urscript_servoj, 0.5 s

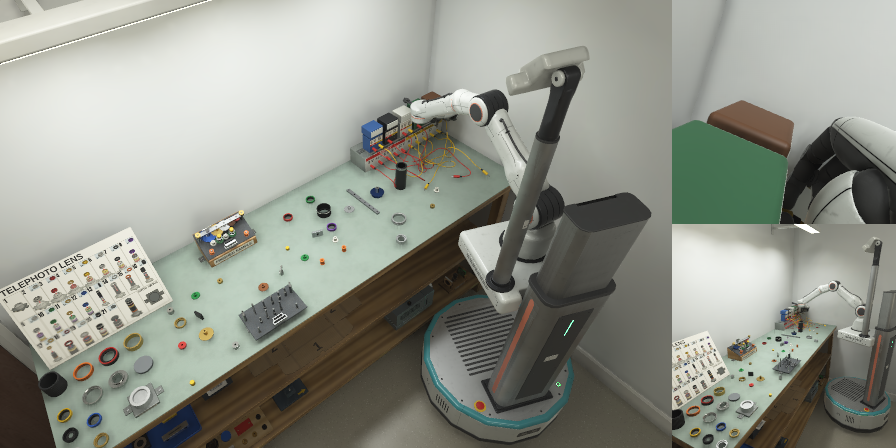R joints -13 49 76 -95 68 114, 859 -29 930, 39 -26 -88, 31 -87 39, 0, tips 24 53 154, 26 78 157, 9 64 89, -15 61 80, -31 59 72. Torso joints 515. Base. Camera -786 791 2110, 69 -11 -72, -23 -97 -7
servoj([-0.2227, 0.8600, 1.3190, -1.6596, 1.1822, 1.9905])
rq_move(255)
set_thumb([0.024, 0.053, 0.154])
set_index([0.026, 0.078, 0.157])
set_middle([0.009, 0.064, 0.089])
set_ring([-0.015, 0.061, 0.080])
set_little([-0.031, 0.059, 0.072])
set_torso([0.515])
set_base([0.000, 0.000, 0.0000])

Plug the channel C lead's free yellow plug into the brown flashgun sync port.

servoj([-0.2250, 0.8834, 1.2792, -1.6523, 1.1867, 1.9725])
set_thumb([0.025, 0.059, 0.151])
set_index([0.027, 0.073, 0.154])
set_ring([-0.015, 0.062, 0.079])
set_little([-0.030, 0.059, 0.072])
set_base([0.000, 0.000, 0.0002])
